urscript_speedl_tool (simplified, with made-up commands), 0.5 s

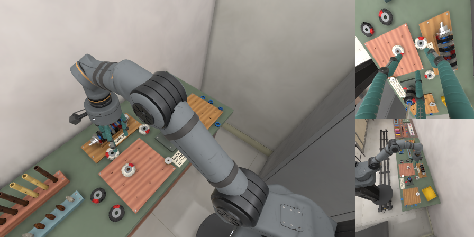R -224 608 354, -2 100 -9, -95 1 32, 74. Base. Camera 726, 2 80 60, 100 -2 0

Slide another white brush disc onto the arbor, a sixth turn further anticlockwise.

speedl(in_tool([0.031, 0.040, 0.141, -0.02, 0.03, -0.40]), a=5)
rq_move(107)
set_base([0.000, 0.000, 0.000])
